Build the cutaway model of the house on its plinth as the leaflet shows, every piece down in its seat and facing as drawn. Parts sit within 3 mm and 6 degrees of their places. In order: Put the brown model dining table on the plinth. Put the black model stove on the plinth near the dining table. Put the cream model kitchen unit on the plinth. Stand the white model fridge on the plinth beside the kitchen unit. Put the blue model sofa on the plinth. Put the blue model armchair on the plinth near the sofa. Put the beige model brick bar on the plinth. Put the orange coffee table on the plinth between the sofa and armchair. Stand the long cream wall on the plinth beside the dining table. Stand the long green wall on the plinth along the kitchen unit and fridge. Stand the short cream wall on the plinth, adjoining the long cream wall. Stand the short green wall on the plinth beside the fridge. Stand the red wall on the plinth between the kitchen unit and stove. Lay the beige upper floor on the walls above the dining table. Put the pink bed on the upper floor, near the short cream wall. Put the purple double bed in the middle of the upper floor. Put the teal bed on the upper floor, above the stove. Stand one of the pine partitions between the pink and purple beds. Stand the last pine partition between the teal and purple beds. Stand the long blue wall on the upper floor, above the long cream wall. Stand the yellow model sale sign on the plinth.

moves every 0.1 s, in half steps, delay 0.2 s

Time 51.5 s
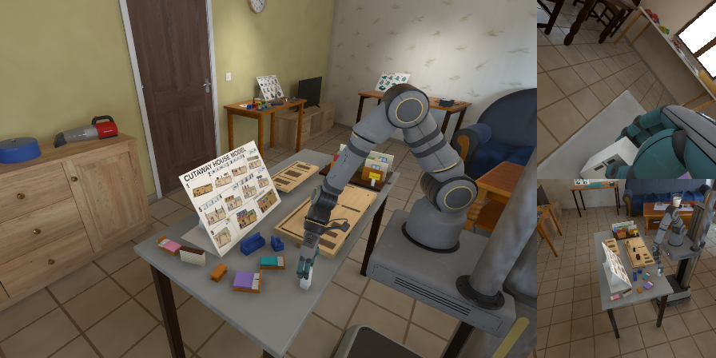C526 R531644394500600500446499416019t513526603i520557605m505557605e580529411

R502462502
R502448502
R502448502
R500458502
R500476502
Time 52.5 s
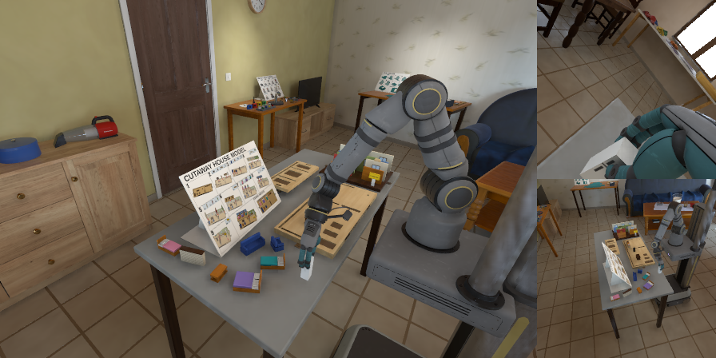C526 R531634394499600500446499416019t513525604i520556605m506557605e587523409

R504476529500508500500
R510452560500518500500
R514430589500526500500
R521412624500536500500
R527402647498542500500
R533412664498546500500
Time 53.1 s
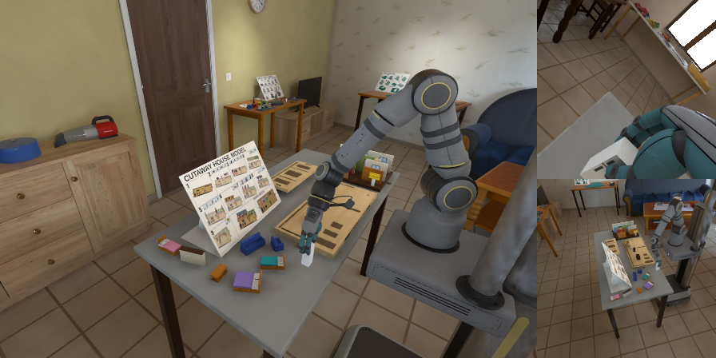C526 R533626404499600500438499421019t513525604i520556605m506557605e593521410

R538430671498546498500
R542458672498546498500
R546478672500546498500
R550492671500546498500
R555498669500546500500
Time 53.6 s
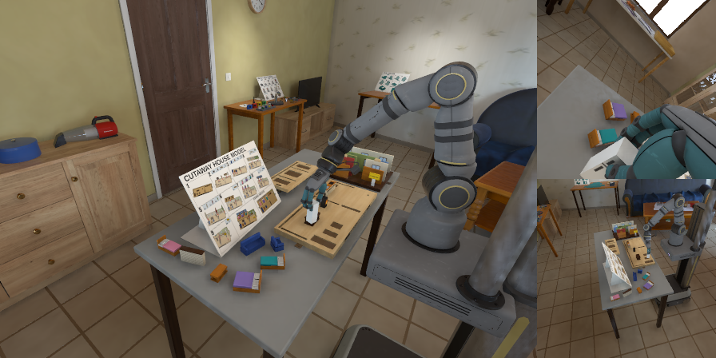C526 R539612433499600499419498441019t513525604i520556605m506557605e606516414

R559500668500546500500e468516540
R563500667500546500500e463520545
R566500663500548500500
R570500662500548500500
R572500660500550500500t503518494
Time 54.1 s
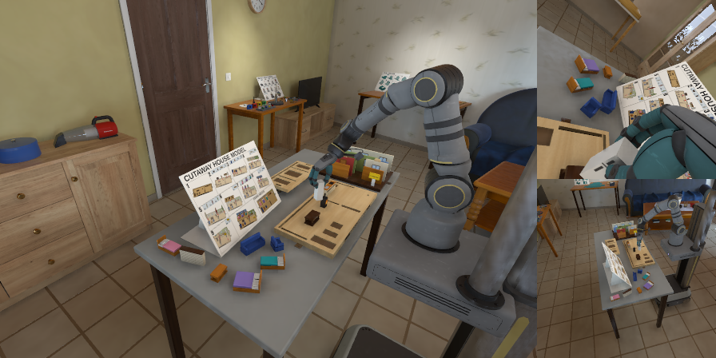C526 R551611470499600498404498473019t513525604i520556605m506557605e602519421

R574500660500552500500
R575500656500552500500
R577500656502554500500
R577502654502556500500e490552573
R577508652502556500500e493558576
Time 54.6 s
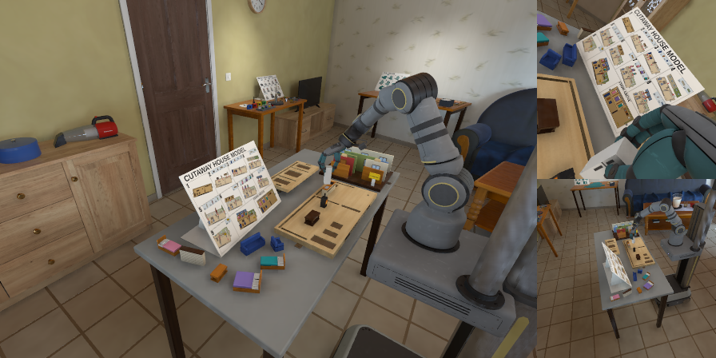C526 R566611502498600497400498508019t514525604i520556605m506556605e596526434

R574526650500558502500
R570548643502556502500
R563578626502550502500
R550598604502542500500
R534606574502530500500
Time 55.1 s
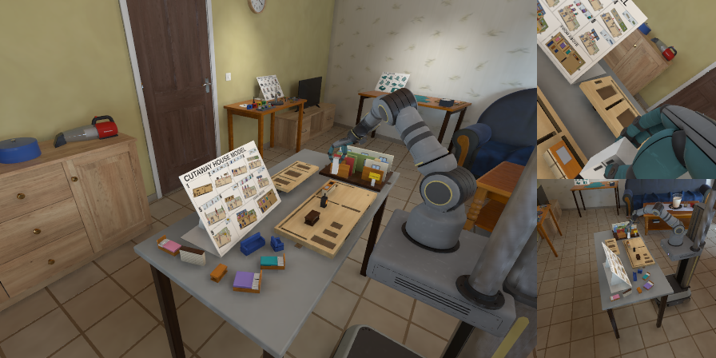C526 R580614529497600498409498542019t514525604i520556605m506556605e596538451

R520600545502520500500
R509578521
R503554508
R500528502
Rt501518493
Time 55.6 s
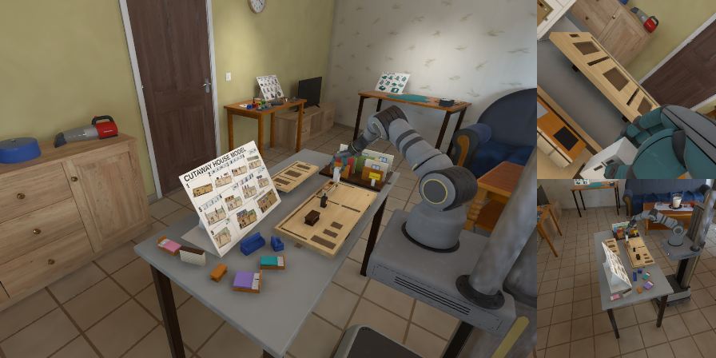C526 R588635544496600499420498560019t514525604i520556605m506556605e599553462

hold
R498500500
hold
hold
R500500500
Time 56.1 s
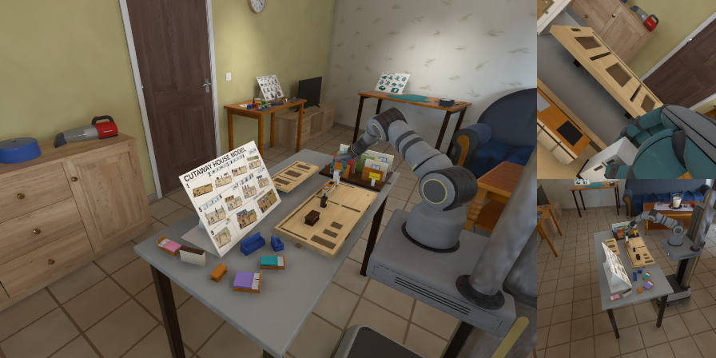C526 R588637544496600499420497560019t514525604i520556605m506556605e599555463

R500502500502496502500
R500506500e499508504
R500508500502496502500e499510504
R500508500
R500506500
R500506500
R500506500
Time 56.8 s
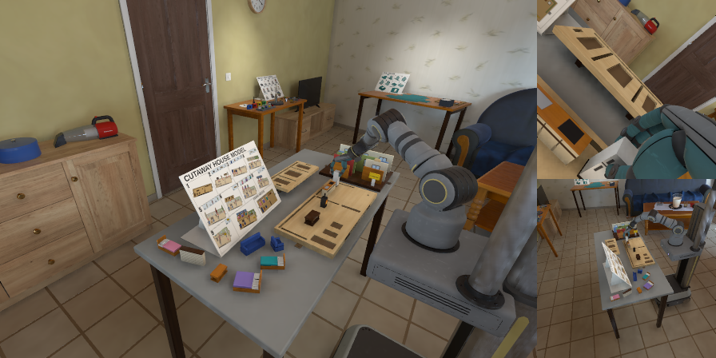C526 R588638544495600500419496558019t514525604i520556605m506556605e599556464

R500508500
R500506500
R500504500
R500502500
hold
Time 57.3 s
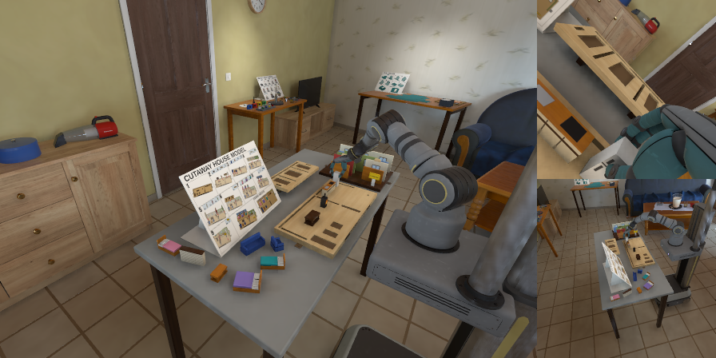C526 R588640544495600500419496558019t514525604i520556605m506556605e599557464

hold
Rt500509498i499495499m499496499
Rt500500501i500499500m500499500
Rt500499500i500501500m500501500
Rt500499500i500502500m500502500
Rt500499499i500503500m500503500
Rt500498500i500503500m500503500
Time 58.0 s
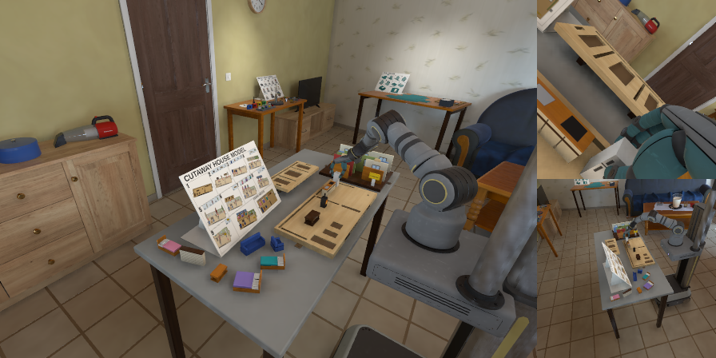C526 R588640544495600500419496558021t513523605i520557606m505557605e599557464

Rt500494500i500504500m500504500
hold
hold
hold
Rt499499500
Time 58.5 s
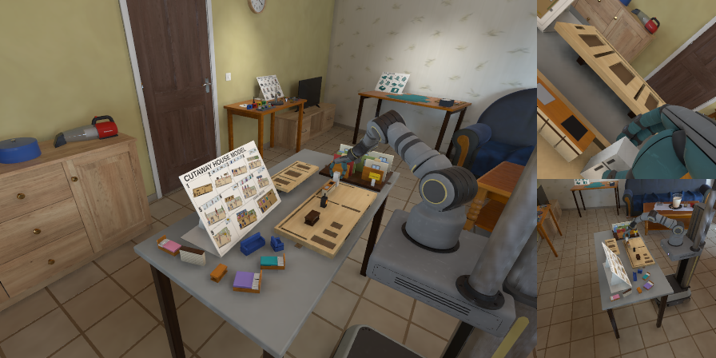C526 R588640544495600500419496558031t513518604i520562606m505562605e599557464

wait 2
R500490500
R500478500
R498454500
R496436499t500497500i500503500m500503500
R483424493t500491500i500508500m500508500
R464428485500502500500t500492500
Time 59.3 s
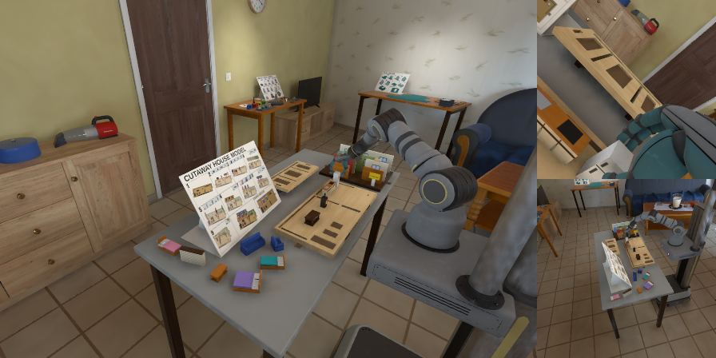C526 R588636544495600500419496558034t512516604i520563606m505563605e599555464

R433444472500504500500
R403464460500506498500e449460450
R374482446498506498500e438466441
R356492433498506498500
R347496424500506498500
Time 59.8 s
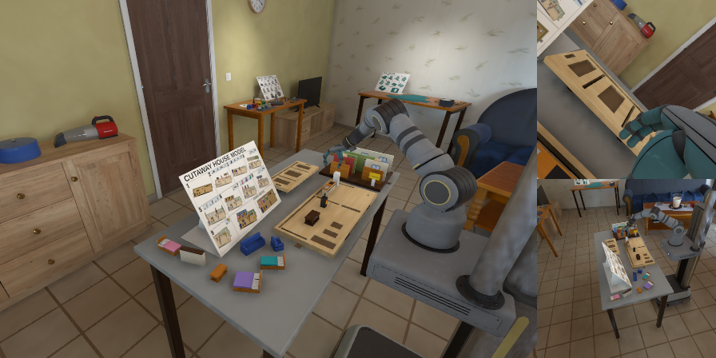C526 R577624540495600501420496560049t512508604i520570606m505570605e595546457

R346498415500508498500
R350500408
R355500400500506500500e449482422
R360500393500506500500
R365498384500506498500
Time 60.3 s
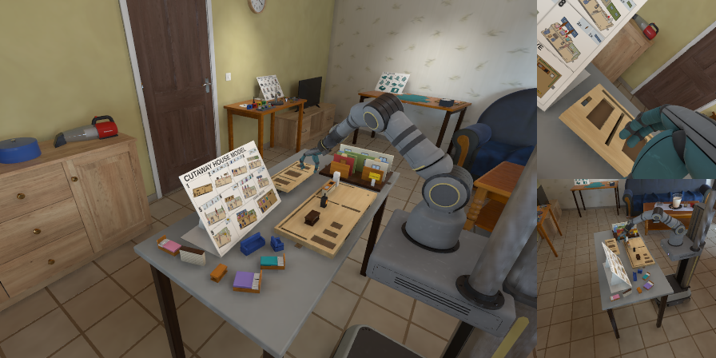C526 R547624524497600500423497564050t512508604i520570606m505570605e583541443

R374498377500506498500
R381498370500506498500
R388500365498506500500e466500402
R395500360498506500500e465508392
R404500353500506498500
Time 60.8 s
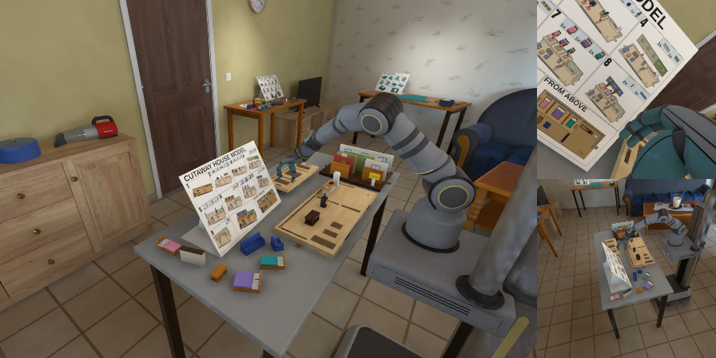C526 R520624500498600501426498567050t512508604i520570606m505570605e574538426

R415500348500506498500
R423498344500506498500
R430500338500506500500
R438510338500506500500e497548366
R446524341500508500500
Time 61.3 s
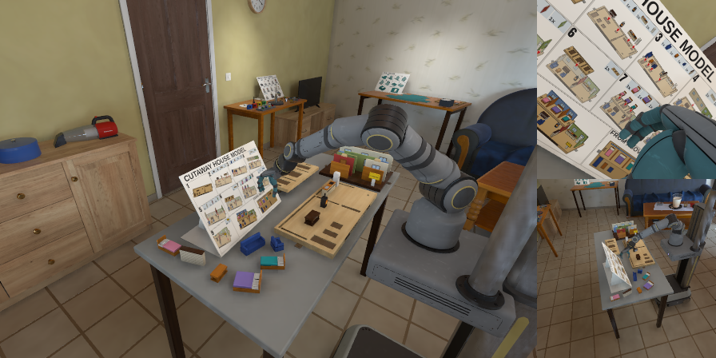C526 R502624470499600500429499570050t512508604i520570606m505570605e568540404

R456550356
R467570378498506498500
R478584414
R488586446
R494570473500502500500
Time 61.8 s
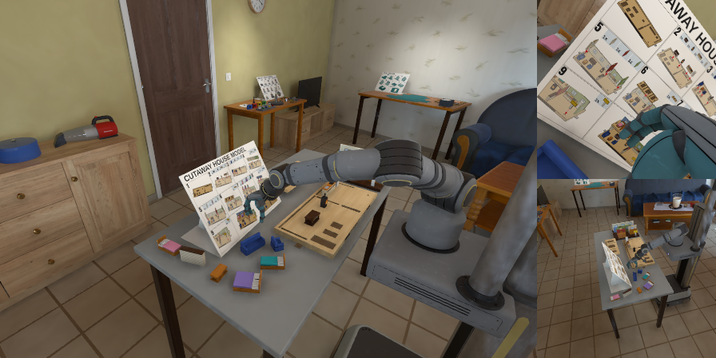C526 R492632441500600500432500573050t512508604i520570606m505570605e568551380

R497550490
R500526498
R500512500
hold
hold
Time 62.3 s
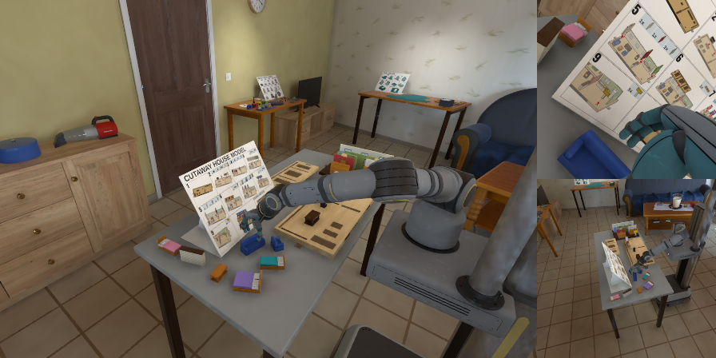C526 R490644435500600500433500574050t512508604i520570606m505570605e566560376

hold
hold
hold
hold
R501498504
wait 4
R500510500
R500522502t500503500i500498500m500497500
R500544502t500505500i500499500m500498500
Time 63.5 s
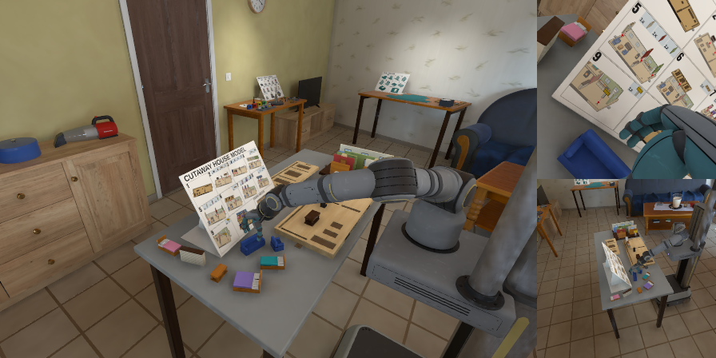C526 R490644436500600500433500574050t512508604i520570606m505570605e565560376

R502558502t501511499i500495499m500495499
R502558502t500502500i500499500m500499500
R502546500t500498500i500499500
R502526500
hold
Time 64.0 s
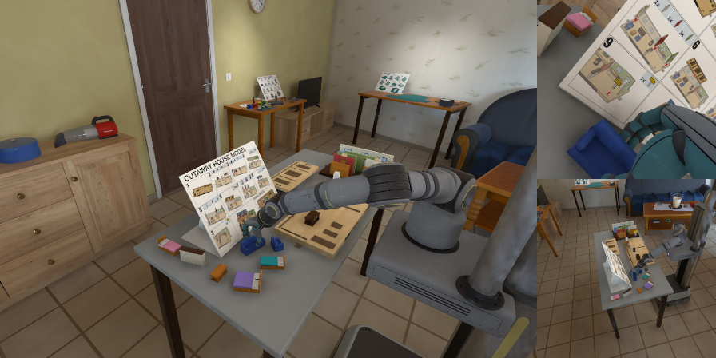C526 R490651436500600500433500574039t513515604i520567605m505567605e563564378

hold
R500500502t500503500i500497500m500497500
Rt500508500i500492500m500492500
Rt500502500i500499500m500499500
Rt501508499i500496499m500497499
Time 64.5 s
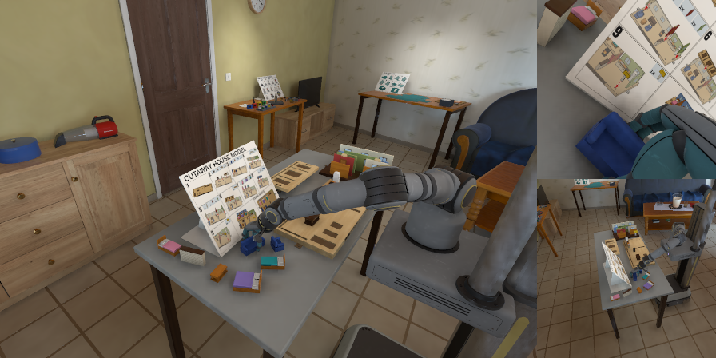C526 R490655435500600500433500574040t513513604i520566605m505566605e563566378

Rt500502500i500496500m500496500
Rt500503500
Rt500501500i499500500m499500500
Rt501510498i499497499m500498499
Rt501518496i499494499m500494498
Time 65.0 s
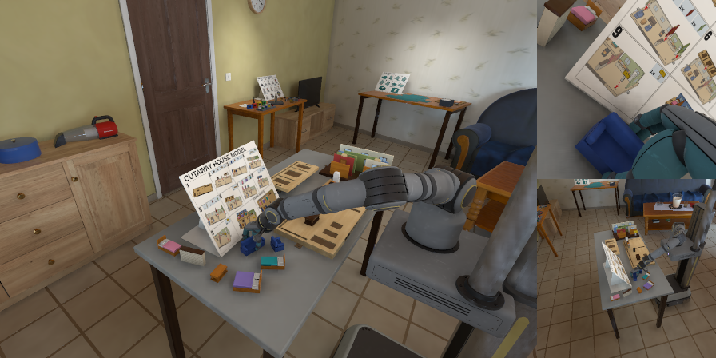C526 R490655435500600500433500574031t513517604i520561606m505561605e563566378

R502500502t502519495i499491498m500492497
R502498502t501519495i499489498m500490497
R502490502e503496496
R502480502e505490495
R500462502e509480493
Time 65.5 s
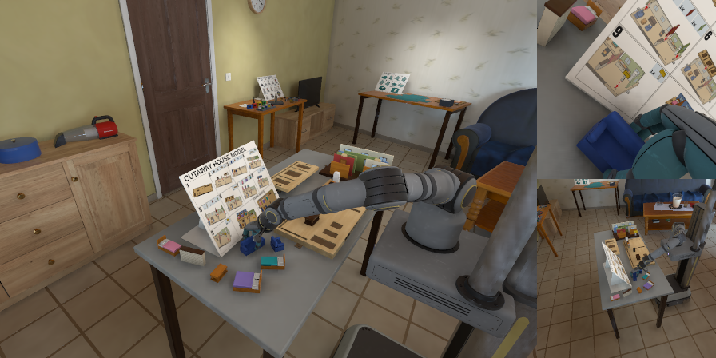C526 R490655435500600500433500574029t513520604i520561605m506561605e563566378

R500450502e511474493
R500448502e513474492
R502458500e511480492
R502474500e507488495
Re503498496
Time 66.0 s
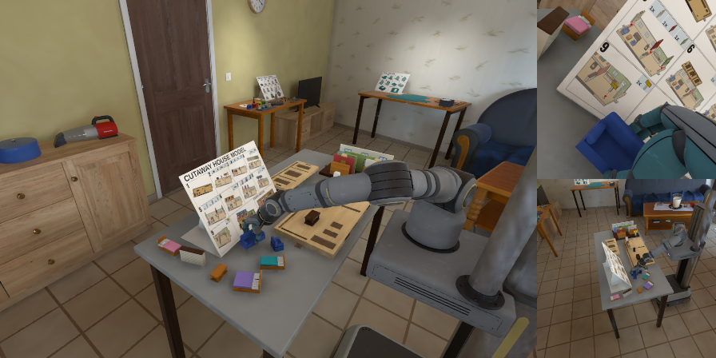C526 R490648435500600500433500574029t512519604i520561605m506561605e564562377

hold
R500498502
hold
hold
R495490503500492502500
R489480507500484502500
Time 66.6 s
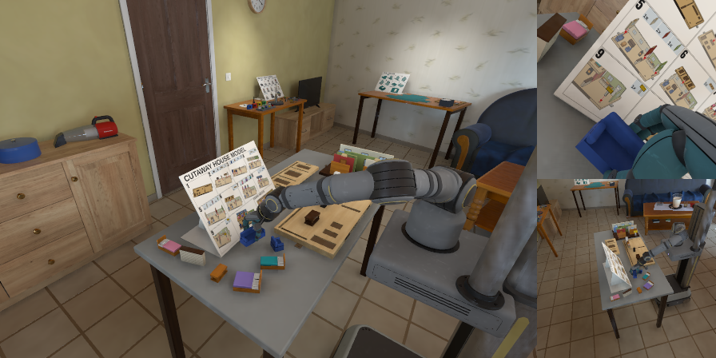C526 R490645435500600500433500574029t512519604i520561605m506561605e565561376

R478460513498468500500
R468446524498452498500
R464444537498434498500
R470450552500418500500e503424660
R493464566500410502500
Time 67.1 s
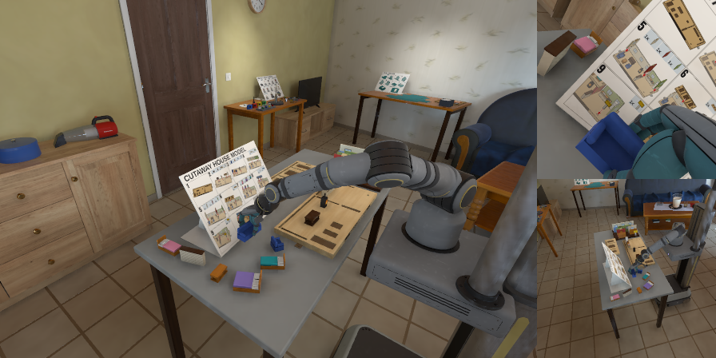C526 R487640437501600500420501560029t512519604i520561605m506561605e564554383

R522474572500406502500
R561484567500408502500
R593490558499410504500t503519495
R622494540499416504500
R638496522498422502500
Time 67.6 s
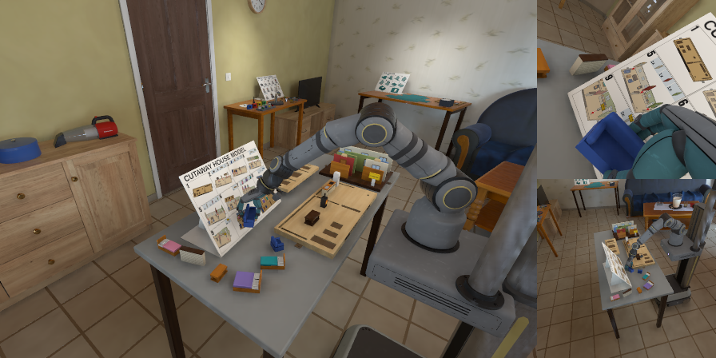C526 R489634450501600501400501504029t512519604i520561605m506561605e568542415

R652498499498428500500e558458535
R656500484498434500500e554458518
R658502468498438500500
R658502458498442500500
R653504449498444498500
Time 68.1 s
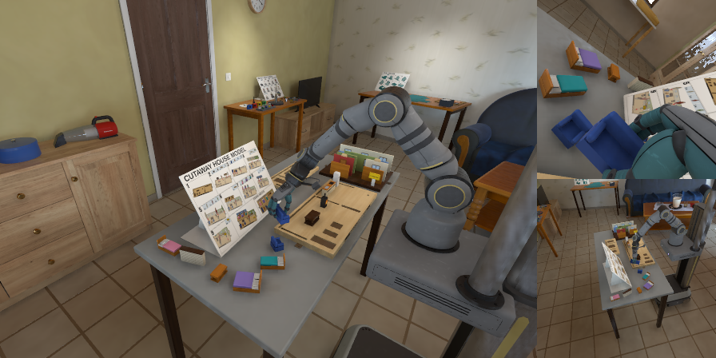C526 R517633452499600502411500454029t514519604i520561605m506561605e580533428

R645508444498448498500
R625522447498454498500
R602538454498464498500
R569556467498474498500t501520495i500490498
R544568478
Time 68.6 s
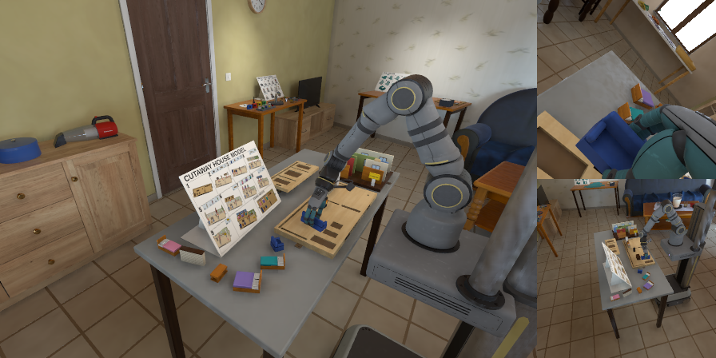C526 R545635443497600502434500425029t514519604i520561605m506561605e591526428

R522560489498492498500
R509546495
R502524498
hold
hold
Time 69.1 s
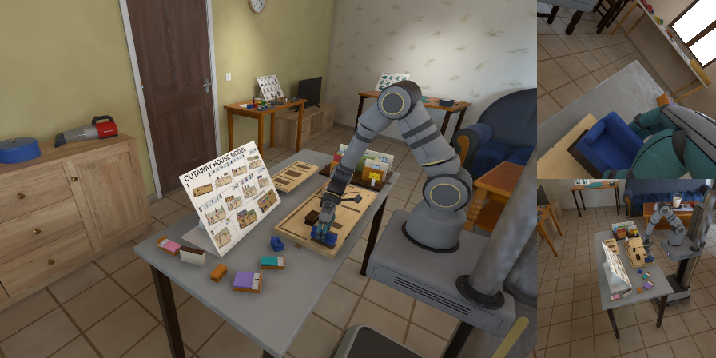C526 R552647439498600501441500419029t513519604i521561605m506561605e587530433

hold
R500500502
R500504502502502500500
R500506502
R500508502
R500506500
R500506500
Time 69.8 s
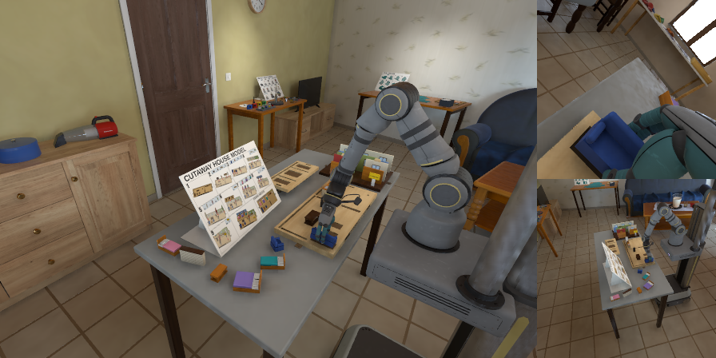C526 R552648439498600502440500420029t513519604i521561605m506561605e586531434

R500508500
R502506500
R502504500
R502504500499500496500
R500506500497500493500
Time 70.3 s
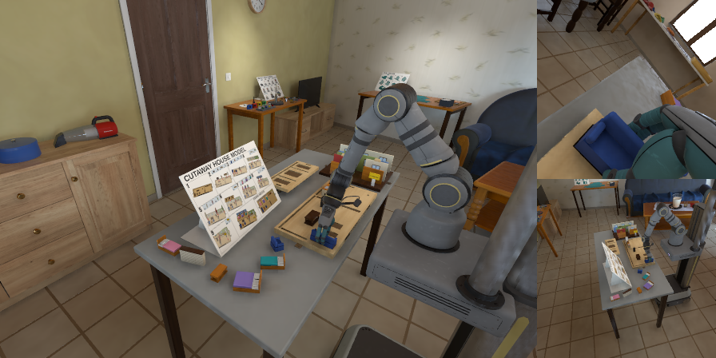C526 R552650439498600502440500420029t513519604i521561605m506561605e586532434

R500506502
R500504502
R500502502
hold
hold
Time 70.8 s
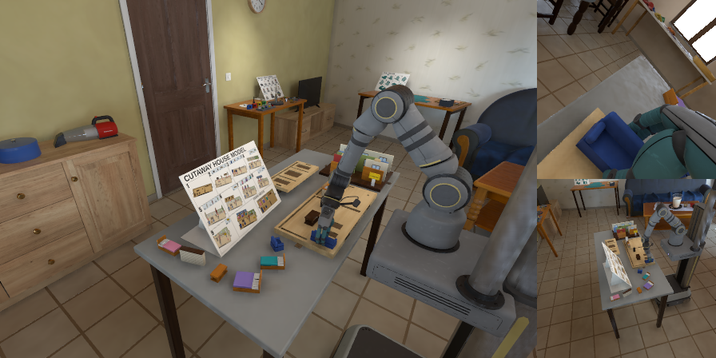C526 R553651439501600501440501420029t513519604i521561605m506561605e584533435

hold
Rt501510498i499495499m499495499
Rt501500500i500499500m500499500
Rt500499500i500501500m500501500
Rt500499500i500502500m500502500
Rt500499500i500502500m500502500
Rt500498500i500503500m500503500
Rt500493500i500505500m500506500
Rt500494500m500504500
Ri499503500
Ri499501500
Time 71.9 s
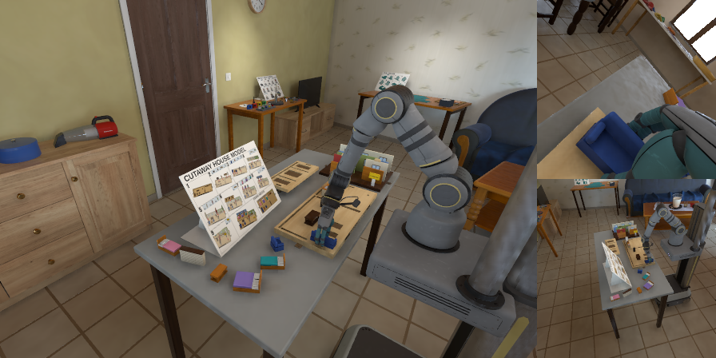C526 R553651439501600501440501420040t513513605i521566606m506567605e584533435

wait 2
R500492502e499496490
R500480502
R500458502
R500438500
R494424499500502500500
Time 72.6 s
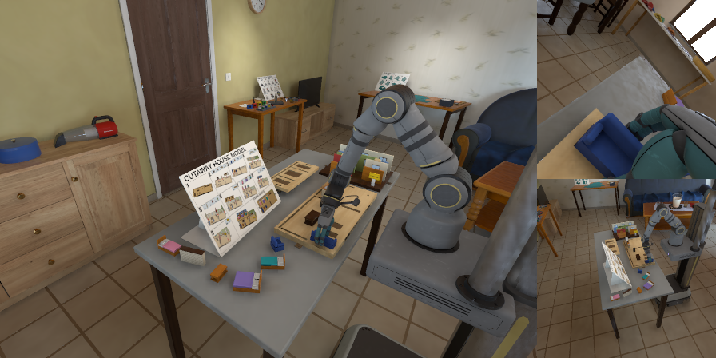C526 R552649439501600501440501420044t513511605i520568606m506568605e584532434

R484418500500506500500t500497500i500503500m499503500
R462428499498516500500
R438444497498524500500
R404468494498536500500m500501500
R378484495500546500500
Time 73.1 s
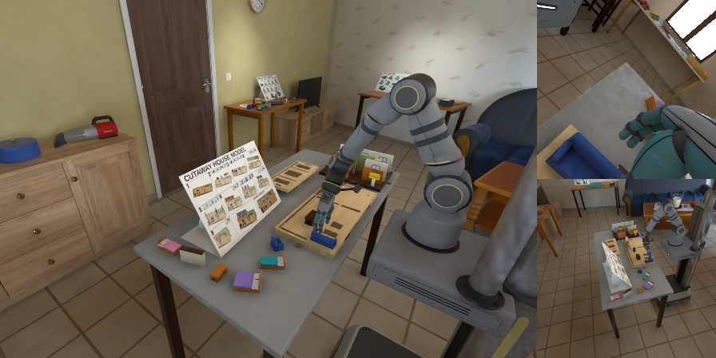C526 R549635439501600501437501423049t513509605i520570606m505570605e592525427

R362496492500554502500
R360502492500556502500
R374514492499550504500
R394528493500542502500
R426548495502530502500e449538503
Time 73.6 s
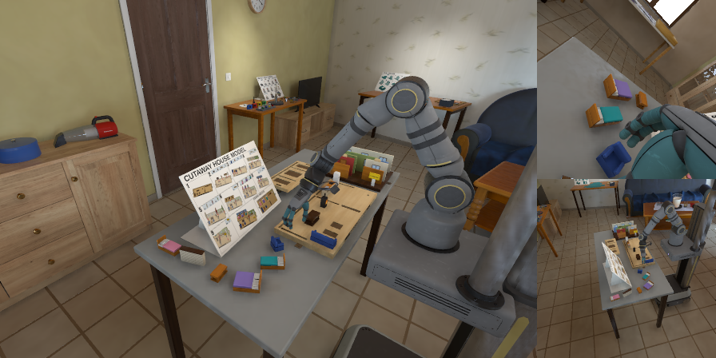C526 R525632437501600500415501447050t513508605i520571606m505571605e587526424

R452560497502518502500e452540507
R476556501502510502500
R490544501
R498524502
R502512502
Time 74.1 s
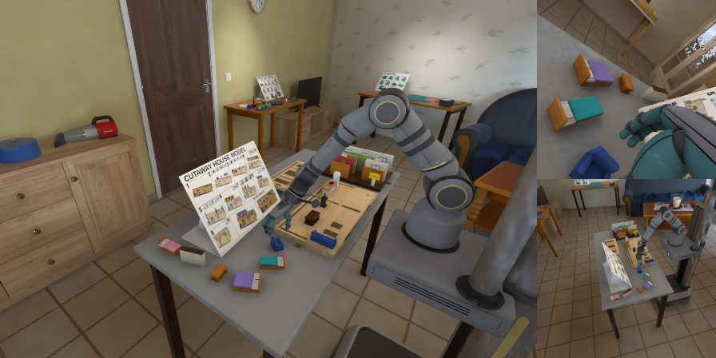C526 R512642436500600500407500462050t513508605i520571606m505571605e578533424

hold
hold
hold
R500508500
R500520502t500502500i500498500m500497500
R500542502500498500500t500503500i500499500m500498500
